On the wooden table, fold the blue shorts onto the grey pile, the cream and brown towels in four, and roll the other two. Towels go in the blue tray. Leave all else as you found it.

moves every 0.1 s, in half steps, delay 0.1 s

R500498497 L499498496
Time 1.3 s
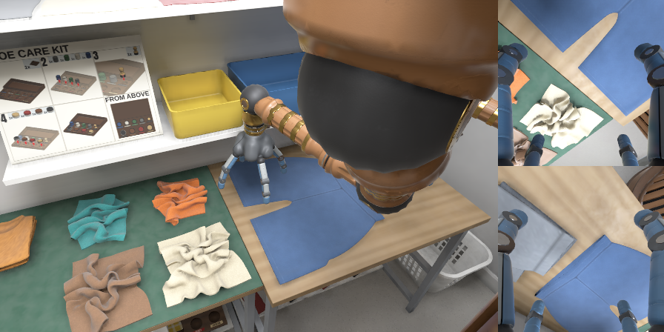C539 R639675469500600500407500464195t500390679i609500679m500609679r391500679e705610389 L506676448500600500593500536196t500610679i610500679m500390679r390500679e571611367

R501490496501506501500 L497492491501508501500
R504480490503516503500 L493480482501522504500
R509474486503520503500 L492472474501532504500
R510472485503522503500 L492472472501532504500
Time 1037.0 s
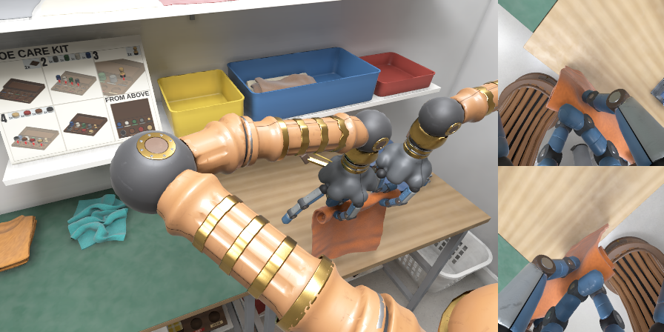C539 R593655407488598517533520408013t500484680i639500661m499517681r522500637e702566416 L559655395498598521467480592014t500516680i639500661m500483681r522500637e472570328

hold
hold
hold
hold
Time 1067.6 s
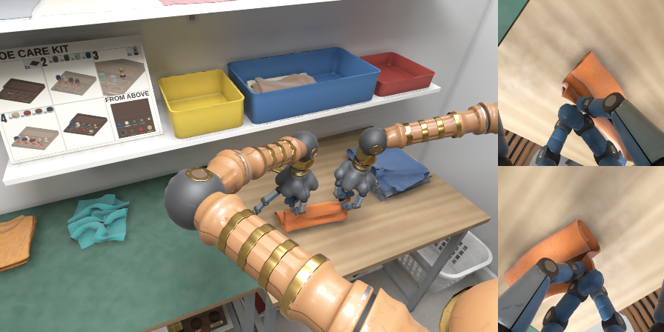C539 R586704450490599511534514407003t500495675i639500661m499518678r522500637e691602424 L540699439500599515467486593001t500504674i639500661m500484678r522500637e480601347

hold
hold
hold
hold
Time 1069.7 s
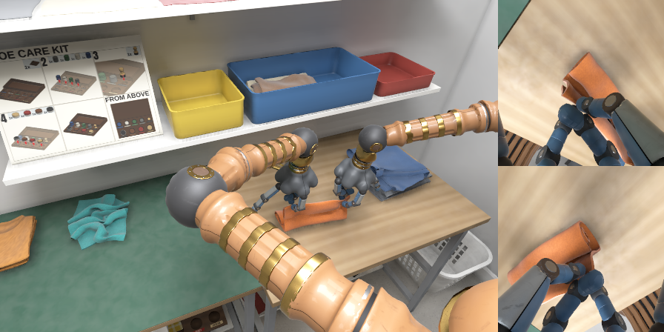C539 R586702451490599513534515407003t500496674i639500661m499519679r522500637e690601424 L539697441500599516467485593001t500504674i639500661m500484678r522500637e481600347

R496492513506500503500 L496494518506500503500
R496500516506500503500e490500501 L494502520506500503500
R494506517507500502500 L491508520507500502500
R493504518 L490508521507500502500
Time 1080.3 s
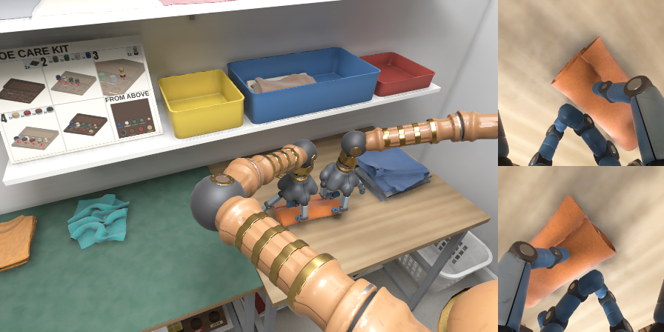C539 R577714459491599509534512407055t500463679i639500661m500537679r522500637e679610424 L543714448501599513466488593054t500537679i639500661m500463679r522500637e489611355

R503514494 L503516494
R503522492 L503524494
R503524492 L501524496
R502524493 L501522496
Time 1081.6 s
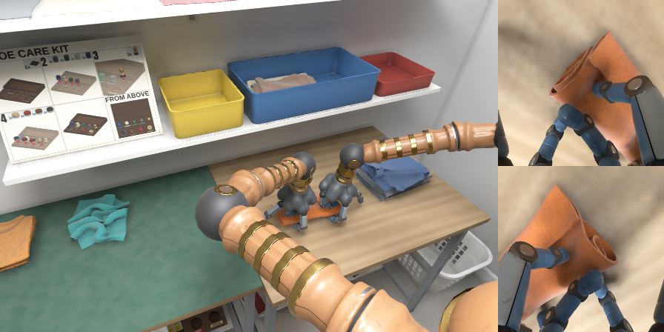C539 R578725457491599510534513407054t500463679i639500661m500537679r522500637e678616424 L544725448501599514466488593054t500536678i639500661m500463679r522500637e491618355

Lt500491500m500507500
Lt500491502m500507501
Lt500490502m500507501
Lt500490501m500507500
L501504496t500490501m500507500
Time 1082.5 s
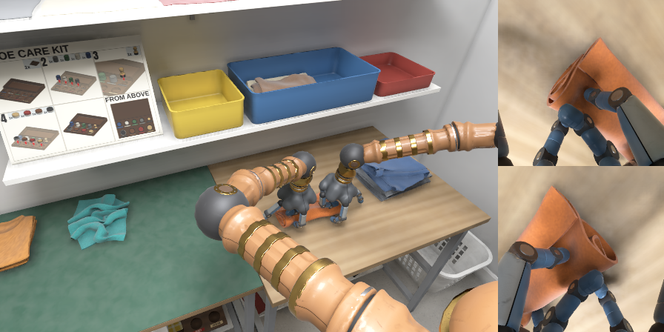C539 R578725457491599510534513407054t500463679i639500661m500537679r522500637e678616424 L543724448501599514466487593027t500520682i639500661m500474682r522500637e491618355

Lm500508499
Lm500509498
Lm500511497
Rt500510501m500493501 Lm500512496
Rt500509502 Lm500513495
Rt500510502m500493501 Lm500513495
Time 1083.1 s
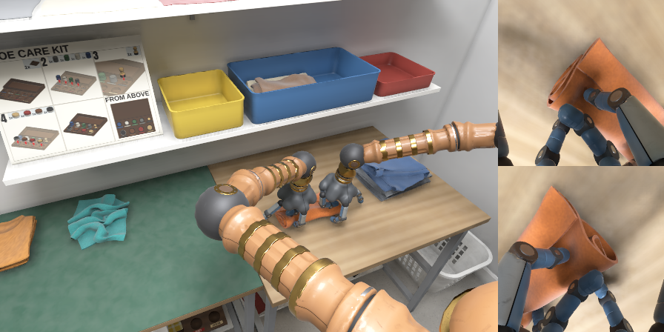C539 R578725457491599510534513407052t500465679i639500661m500536679r522500637e678616424 L544724448501599514466487593025t500520682i639500661m500475684r522500637e491618355

Rt500510501m500493501
Rt500510500m500493500
Rt500513498m500493500
Rt500513497m500493500
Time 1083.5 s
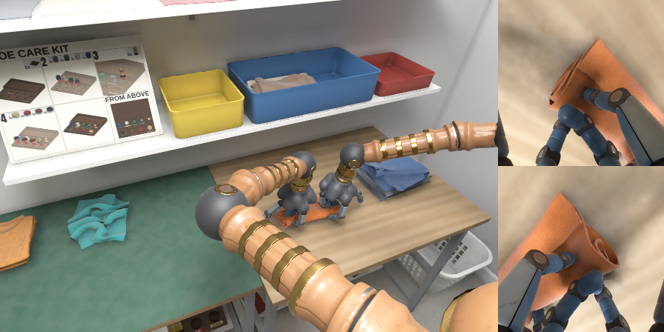C539 R578724458490599510534513407034t500475682i639500661m500529681r522500637e678615424 L544724448501599514466487593024t500520682i639500661m500477683r522500637e491618355

Rm501493500
Rm501493500
Rm502491499
Rm502490497
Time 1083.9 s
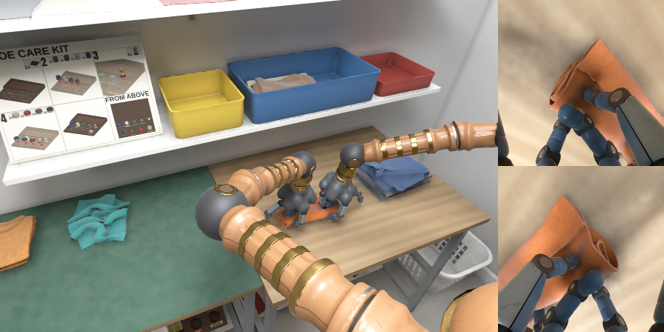C539 R578724458490599510534513407027t500480682i639500661m498526683r522500637e678615424 L544724448501599514466487593024t500520682i639500661m500477683r522500637e491618355

Rm502488496
Rm502488495
hold
R501508496497500497500 L501510496497500500500
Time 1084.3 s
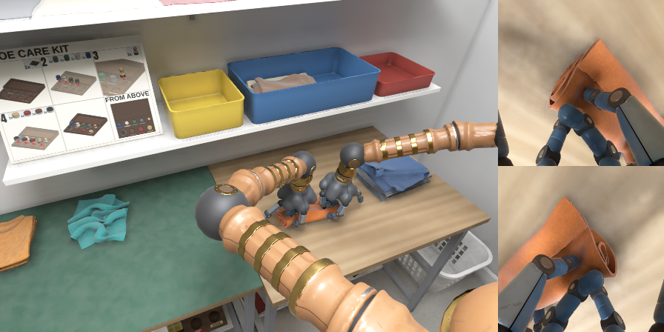C539 R578724458490599510534513407021t500481682i639500661m497522683r522500637e678615424 L544724448501599514466487593024t500520682i639500661m499477683r522500637e491618355

R503508497494500497500 L500510497494500500500
hold
hold
R504494496 L500494494499500499500
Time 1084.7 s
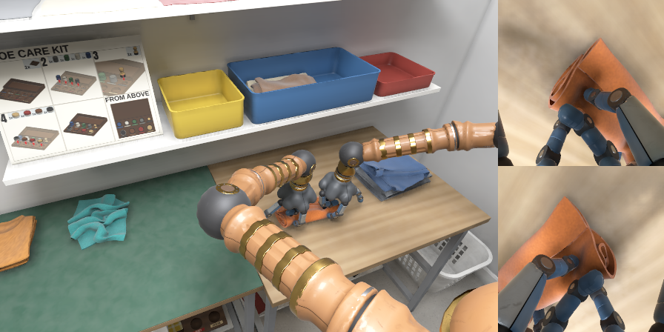C539 R578724458491599509534511407020t500482682i639500661m497521682r522500637e677616424 L544724448501599512466489594023t500520682i639500661m499477683r522500637e491618356

R504478496 L500480494e500488503
R503470497 L500472494
R503464497 L500464494
R503462497 L500462494
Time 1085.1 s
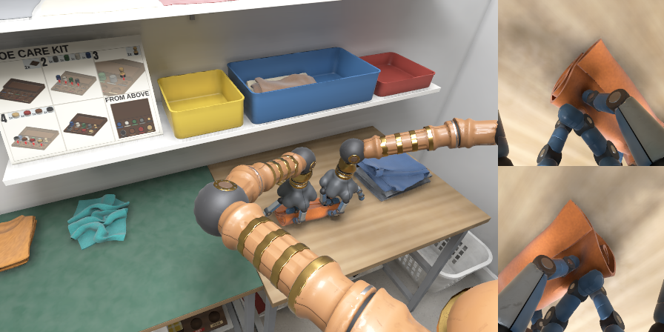C539 R578721458491599508534511406016t500483681i639500661m497519682r522500637e678614424 L544720447501599512466490594014t500516681i639500661m500483681r522500637e490615355

R501462499e496482501 L500464494
R503462497e499478501 L503462494501500501500
R504460493503500500500e504478501 L503458492
R504458490504500501500e507480502 L504458487503500500500
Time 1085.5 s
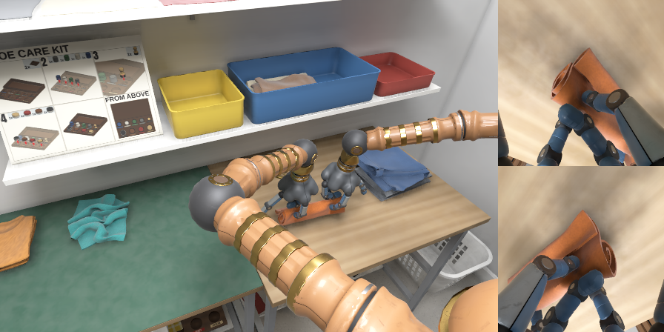C539 R578712457491599508534511406015t500484681i639500661m497519681r522500637e680608424 L544712447501599512466489594013t500515680i639500661m499483681r522500637e488610354

R503458492504500501500e508478500 L504458487504500501500
R503458492504500501500 L503458489504500501500
R503458492504500501500 L504458490504500501500
R503458492504500501500 L503460489504500501500e496474499
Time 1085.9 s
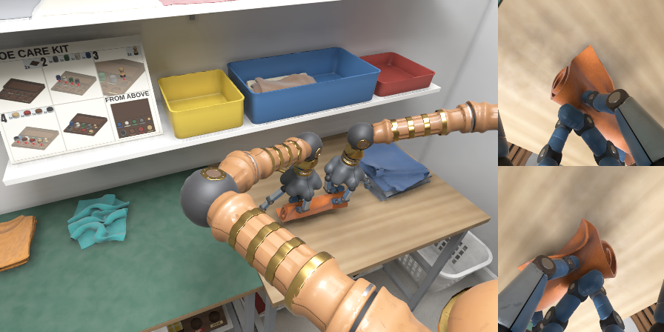C539 R579703456490599512534514407015t500484681i639500661m497519681r522500637e683602424 L544703444500599515466486593013t500515680i639500661m499483681r522500637e485605352

R504460490504500501500 L504460487504500501500
R504460490504500501500 L504458487
R503458492504500501500e504474499 L504458487503500503500
R503458492e501474499 L504458490504500501500
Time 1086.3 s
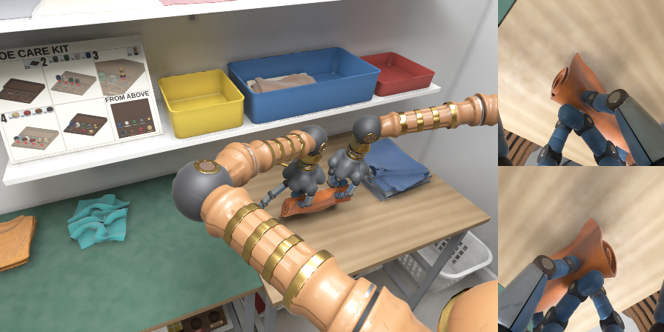C539 R579694454489598515533518407015t500484681i639500661m497519681r522500637e686597424 L545694442499598518466483593013t500515680i639500661m499483681r522500637e483598350

R504460493503500500500e501480499 L504460490504500501500
R503476494 L502476493
hold
hold
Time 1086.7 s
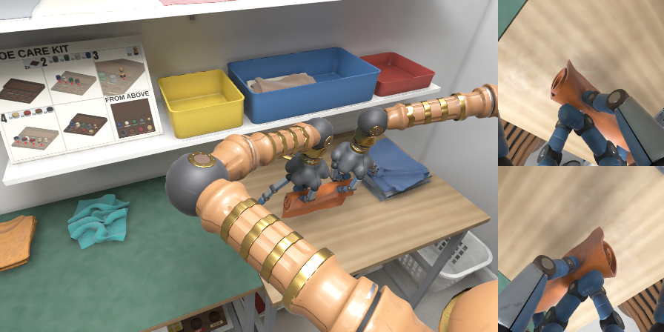C539 R580686453488598517533520408015t500484681i639500661m497519681r522500637e688591424 L546686441498598521467479592013t500515680i639500661m499483681r522500637e482593348

R500500497
hold
hold
hold
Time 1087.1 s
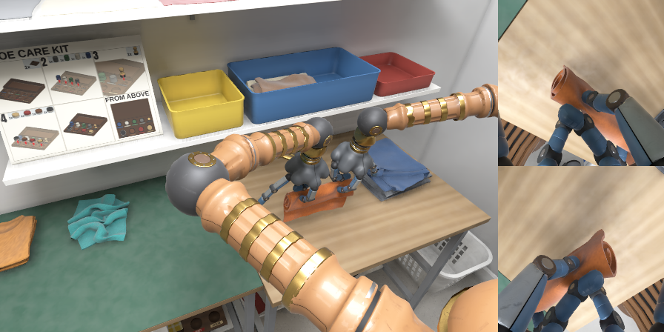C539 R580687453489598517533520408015t500484681i639500661m497519681r522500637e688591424 L546687441498598521467480592013t500515680i639500661m499483681r522500637e482593348

R501498499
hold
hold
hold
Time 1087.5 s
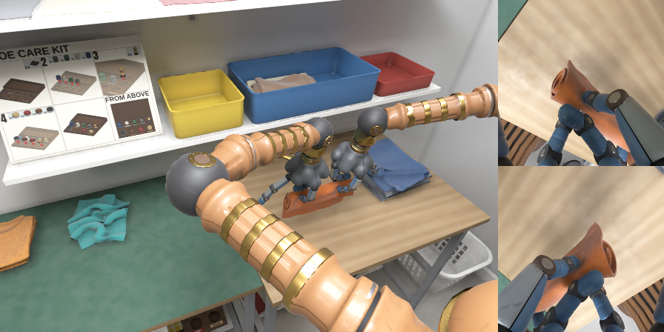C539 R580687453489598517533520408015t500484681i639500661m497519681r522500637e688591424 L546687441498598521467480592013t500515680i639500661m499483681r522500637e482593348

hold
hold
hold
hold
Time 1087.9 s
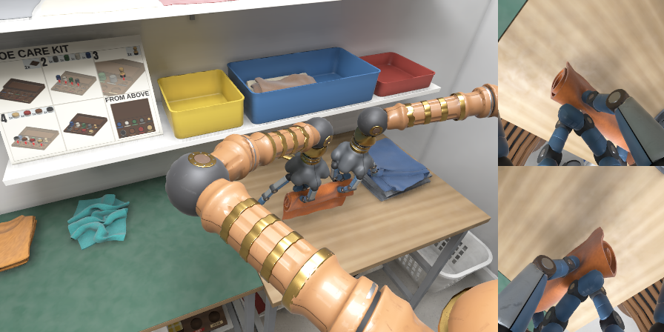C539 R580687453489598517533520408015t500484681i639500661m497519681r522500637e688591424 L546687441498598521467480592013t500515680i639500661m499483681r522500637e482593348

hold
hold
hold
hold
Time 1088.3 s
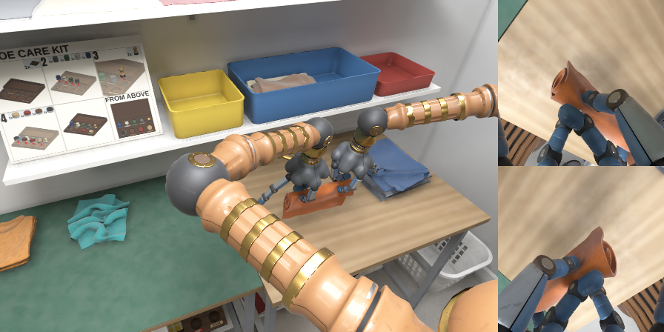C539 R580687453489598517533520408015t500484681i639500661m497519681r522500637e688591424 L546687441498598521467480592013t500515680i639500661m499483681r522500637e482593348

hold
hold
hold
hold
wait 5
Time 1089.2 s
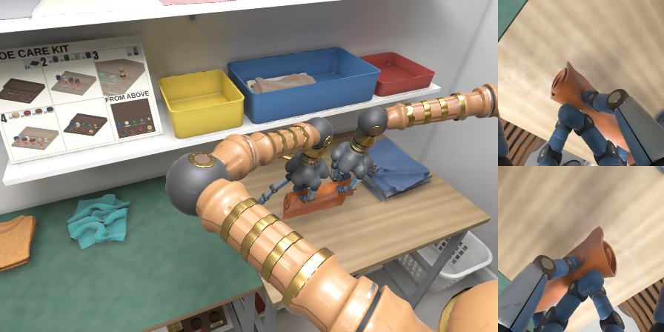C539 R580687453489598517533520408015t500484681i639500661m497519681r522500637e688591424 L546687441498598521467480592013t500515680i639500661m499483681r522500637e482593348

hold
hold
hold
hold
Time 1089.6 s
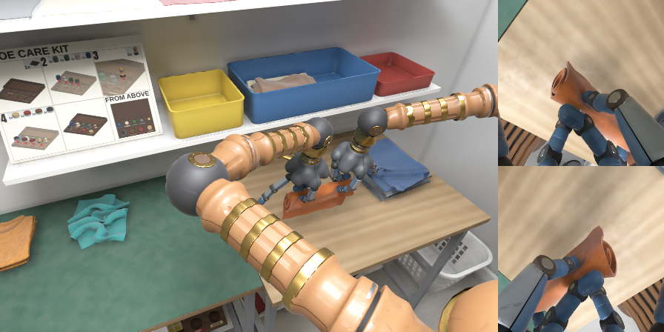C539 R580687453489598517533520408015t500484681i639500661m497519681r522500637e688591424 L546687441498598521467480592013t500515680i639500661m499483681r522500637e482593348

Lt500495498m501502498
Lt500490496i487500509m501512495
Li485500510
Li485500509m501512495
Li484500508
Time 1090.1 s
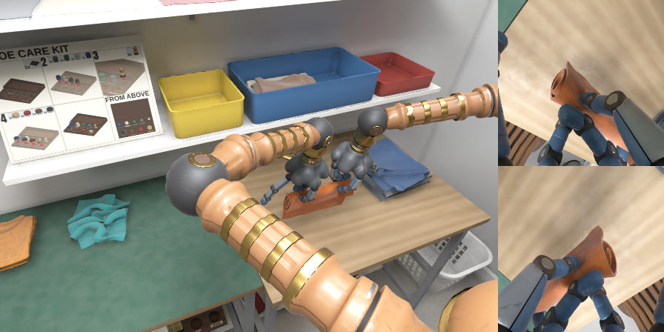C539 R580687453488598517533520408015t500484681i639500661m497519681r522500637e688591424 L546687441498598521467480592009t500512680i628500669m499483681r522500637e482593348

Li484500507
Li484500506
Li488500504
Li490500502
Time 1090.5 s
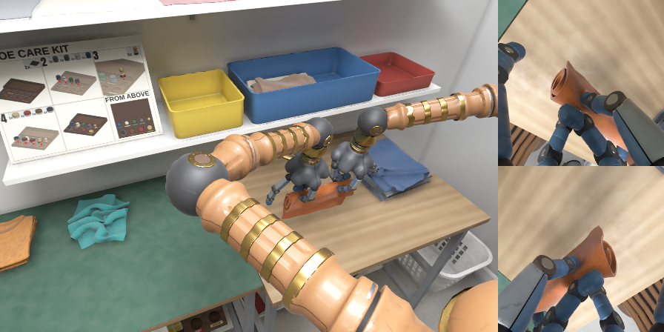C539 R580687453489598517533520408015t500484681i639500661m497519681r522500637e688591424 L546687441498598521467480592009t500512680i610500677m499483681r522500637e482593348

Li492500501
Li493500501
Li493500501
Li493500500
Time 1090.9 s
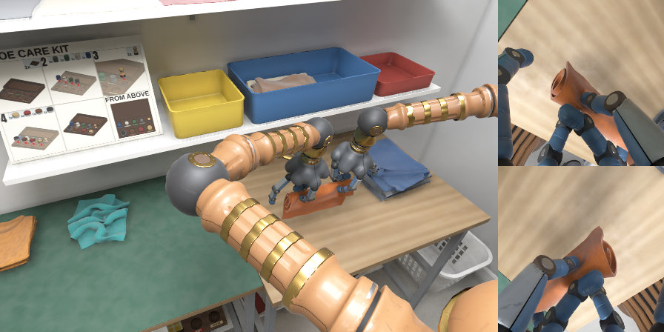C539 R580687453488598517533520408015t500484681i639500661m497519681r522500637e688591424 L546687441498598521467480592009t500512680i600500679m499483681r522500637e482593348

Rt500509496m503499498 Li494500500
Rt500511495i488500508m503488495 Li494500500
Ri485500509
Ri485500509m503489496
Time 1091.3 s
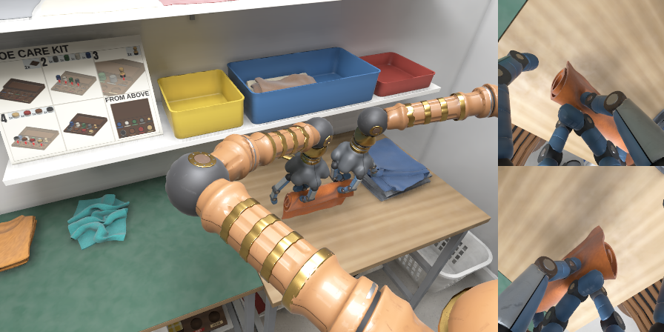C539 R580687453488598517533520408013t500487680i634500665m497520682r522500637e688591424 L546687441498598521467480592009t500512680i592500679m499483681r522500637e482593348

Ri484500508m503487494
Ri484500507m503487494
Ri484500507
Ri484500506
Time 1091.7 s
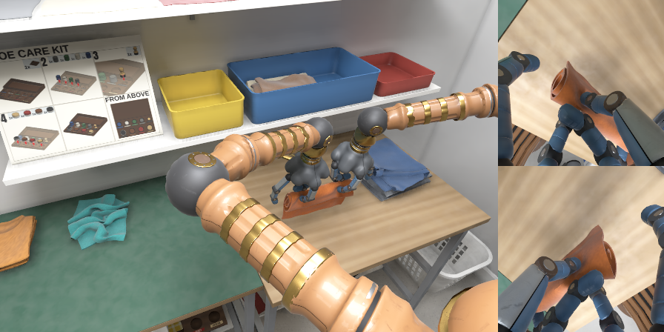C539 R580687453488598517533520408012t500486680i614500675m497518682r522500637e688591424 L546687441498598521467480592009t500512680i591500679m499483681r522500637e482593348

Ri487500504
hold
Ri494500500
Ri495500500
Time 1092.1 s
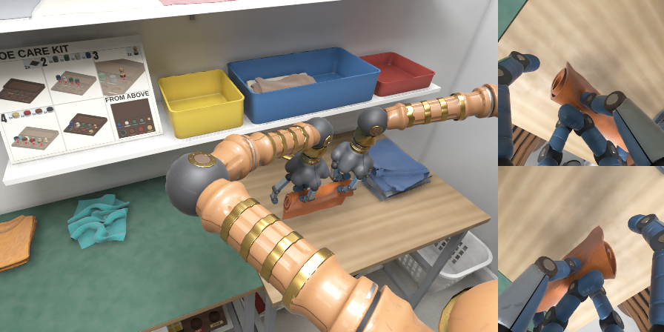C539 R580687453488598517533520408012t500486680i600500679m497518682r522500637e688591424 L546687441498598521467480592009t500512680i591500679m499483681r522500637e482593348

Ri495500500
Ri494500500
Ri495500500
Ri496500500
R507478499504500501500 L507478499503500500500
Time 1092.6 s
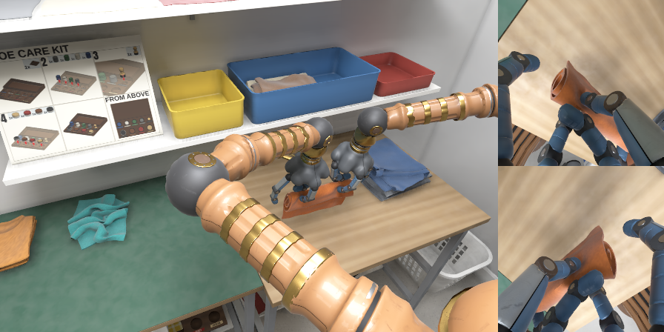C539 R580687453489598517533520408012t500486680i592500679m497518682r522500637e688591424 L546687441498598521467480592009t500512680i591500679m499483681r522500637e482593348

R516450502508500503500 L516450502507500502500
R518434502508498503500e521464493 L521434502508500503500
R521434502508500503500e520460492 L521432502508500503500
R518434502508500503500m503487494e521462490 L521434502508500503500
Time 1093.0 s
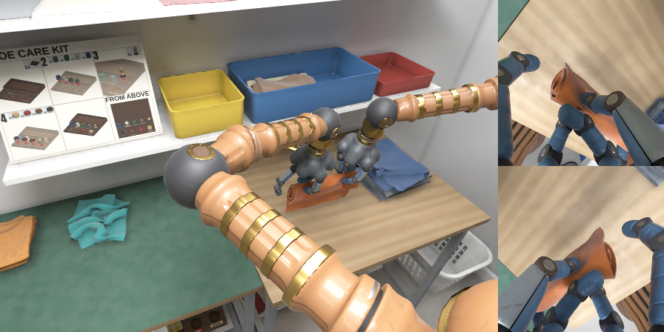C539 R583676454487597522533526409012t500486680i590500679m497518682r522500637e692586422 L549676442496597526467475591009t500512680i591500679m499483681r522500637e482588348

R520434503508500503500e523464489 L521434505508500503500
R517434503508500503500 L520434503507500504500
R518434504508500503500 L518432504508500503500e516460504
R518434502507500502500 L520434503508500503500
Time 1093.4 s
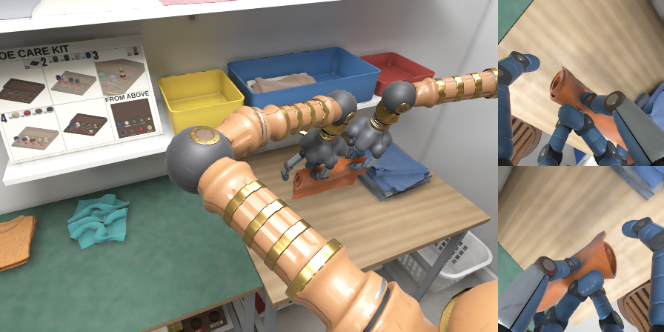C539 R587661455484594529532533411012t500486681i590500679m497517681r522500637e699576420 L553661443494595532468468589009t500512680i591500679m500483681r522500637e484580348

R518434502507500502500 L521434502508500503500
R513432502513500504500e519464485 L514434503513500504500
R506432503518500507500e517462483 L504430501518500507500
R499428501521500507500e517488492 L499428501521500507500
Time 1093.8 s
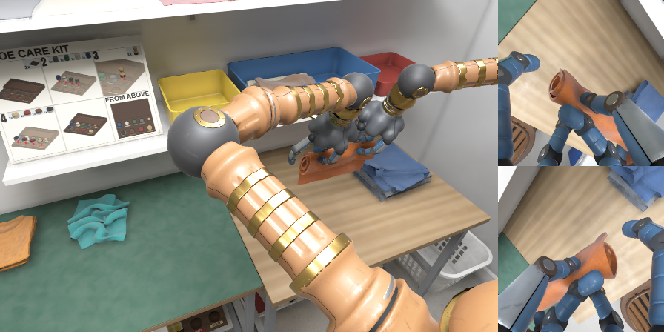C539 R590646457481591537531541414012t500486681i590500679m497517681r522500637e705568416 L556646445491591540469459586009t500512680i591500679m500483681r522500637e486571347

R497428500521500507500e516508499 L499428501521500507500e496476484
R497430503521500507500 L499430501521500507500e492502491
R499432504521500507500e511494494 L499430504521500507500e492502491
R497430503521500507500e513514502 L497430503521500507500e492506494
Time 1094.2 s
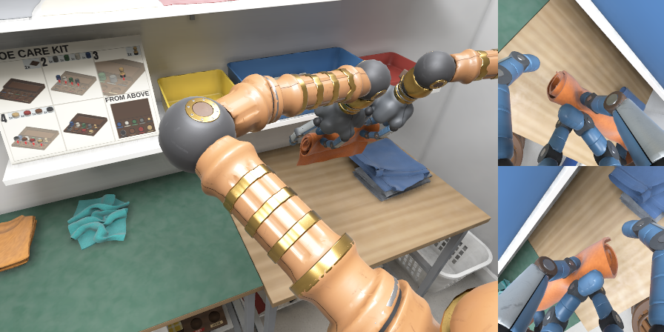C539 R589630458476583551528556422011t500486681i590500679m497517681r522500637e709564413 L556630446486583554472444578009t500512680i590500679m500484681r522500637e485565343

R497430503521500507500e508510500 L499430501521500507500e492512497
R499428504524500507500 L497430503523500509500e497498494
R497426503528500509500e510494493 L499428504527500510500e497494494
R497424503530500510500e510520504 L499424504530500510500e494512500
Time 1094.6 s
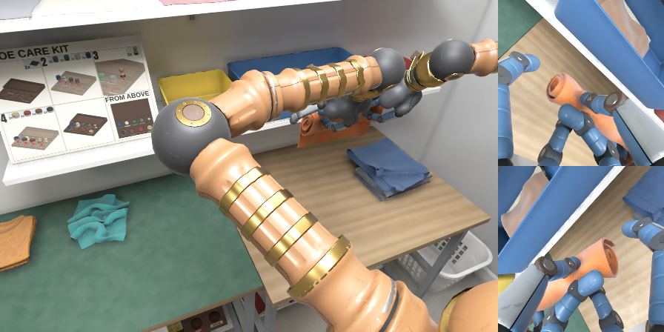C539 R589614460471571564525570433011t500485681i590500679m497517681r522500637e713563412 L555614448481571567476430567008t500512680i590500679m500484681r522500637e483564341

R499426504530500510500e507518504 L497424506530500510500e494510500
R498428507530500510500e506500497 L496428507530500510500
R497428506530500510500e504488493 L496428504530498510500
R499448501521500507500 L499448501521498507500
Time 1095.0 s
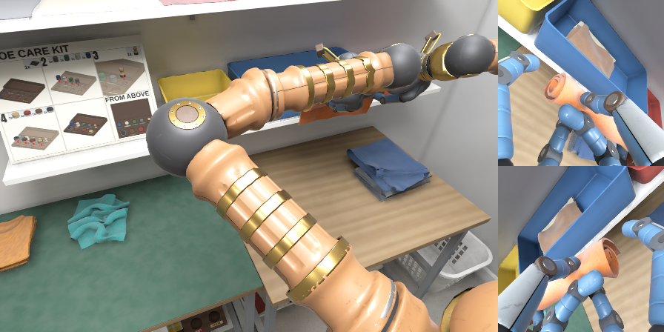C539 R588597462466553578519584450011t500486681i590500679m498516681r522500637e715564411 L554597450476553581482416550008t500512680i590500679m500485681r522500637e482563339

R499476499 L501478499m500510495
hold
R499500499501500501500
hold
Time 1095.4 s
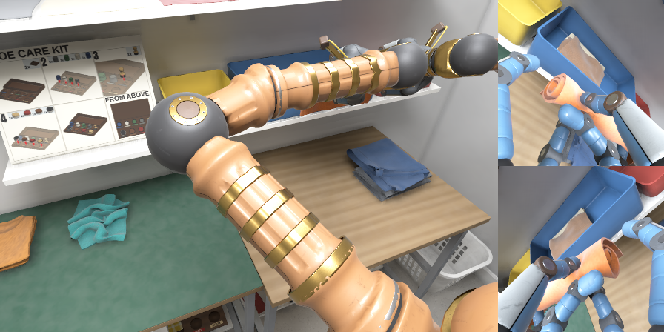C539 R588592463465548581517588455011t500486681i590500679m498516681r522500637e716562410 L554592451475548584484412545008t500512680i590500679m500485681r522500637e483561338

L500498494501500501500
hold
hold
hold
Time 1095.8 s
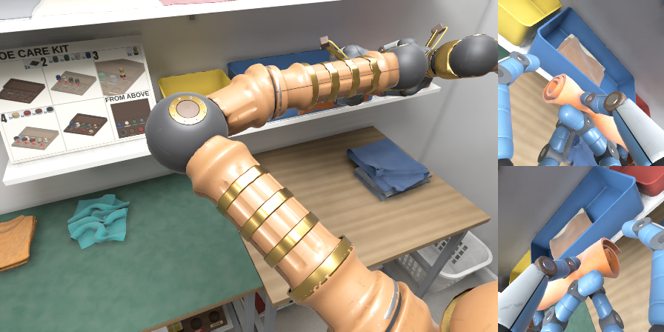C539 R588592463465547581516588456011t500486681i590500679m498516681r522500637e716563410 L554592450475547584484412544008t500512680i590500679m500485681r522500637e483561338

R500498497
hold
hold
hold
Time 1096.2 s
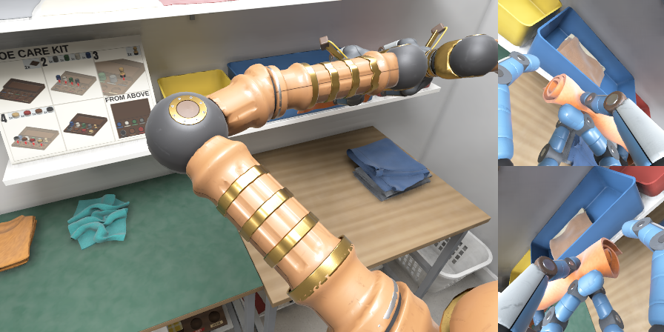C539 R588592463465547581516588456011t500486681i590500679m498516681r522500637e716563410 L554592451475547584484412545008t500512680i590500679m500485681r522500637e483561338

B503500500
B510500500
B519500500
B527500500
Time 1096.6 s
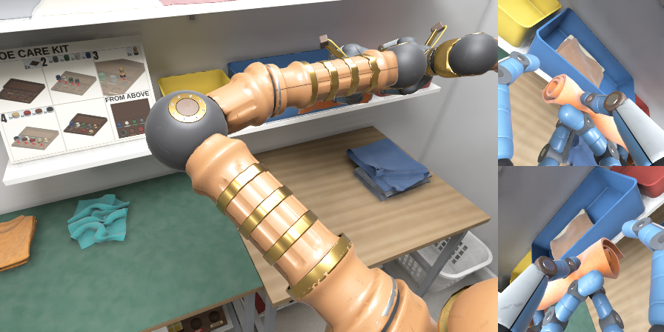C539 R587591464465547581516588456011t500486681i590500679m498516681r522500637e716563412 L554591452474547585484412544008t500512680i590500679m500485681r522500637e482561340

B533500500
B536500501
B535500501
B532500500
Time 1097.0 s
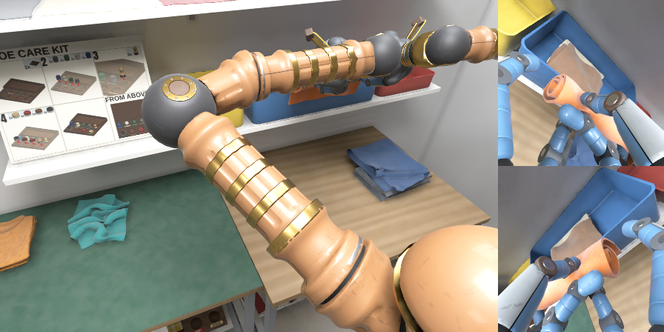C539 R581593480465547581516588455011t500486681i590500679m498516681r522500637e711563425 L548593468474547584484412545008t500512680i590500679m500485681r522500637e477561353

B526500500
B517500500
B508500500
hold
